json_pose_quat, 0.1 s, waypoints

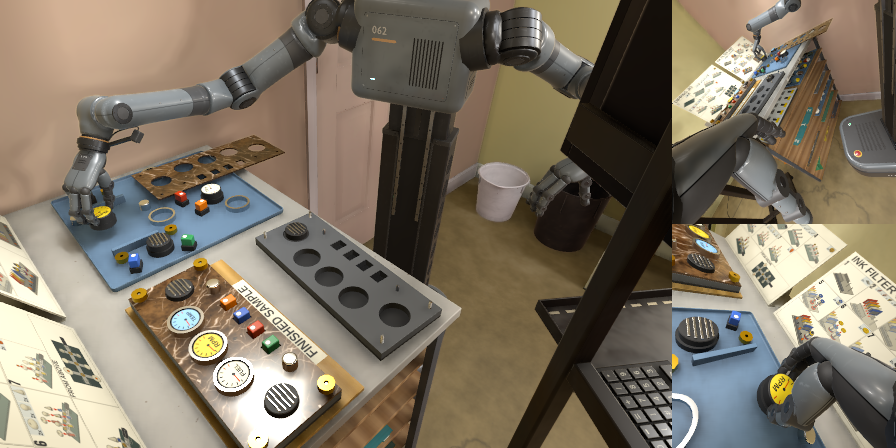R 621 -536 945, 0 -1 -100, 98 18 0, 43, tips 16 16 123, 26 75 125, 6 76 125, -13 40 59. L 201 400 1002, 0 0 -100, -50 87 0, 96, tips 17 13 122, 29 -106 123, 6 -107 125, -18 -107 121. Base. Camera 1136 294 1533, -73 -33 -60, -43 90 1
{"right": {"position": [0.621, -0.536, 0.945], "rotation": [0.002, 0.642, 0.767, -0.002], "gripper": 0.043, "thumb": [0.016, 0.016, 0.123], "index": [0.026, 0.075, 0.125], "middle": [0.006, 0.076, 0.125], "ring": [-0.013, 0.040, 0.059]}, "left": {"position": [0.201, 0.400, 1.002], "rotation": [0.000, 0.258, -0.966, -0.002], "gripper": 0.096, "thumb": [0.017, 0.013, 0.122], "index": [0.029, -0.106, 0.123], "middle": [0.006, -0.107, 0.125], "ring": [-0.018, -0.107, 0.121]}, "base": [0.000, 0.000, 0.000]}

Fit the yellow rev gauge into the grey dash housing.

{"right": {"position": [0.612, -0.484, 0.970], "rotation": [-0.001, 0.592, 0.806, -0.001], "gripper": 0.028, "thumb": [0.018, 0.035, 0.120], "index": [0.025, 0.066, 0.123], "middle": [0.006, 0.066, 0.122], "ring": [-0.013, 0.041, 0.058]}, "left": {"position": [0.202, 0.400, 1.002], "rotation": [0.001, 0.261, -0.965, -0.001]}}
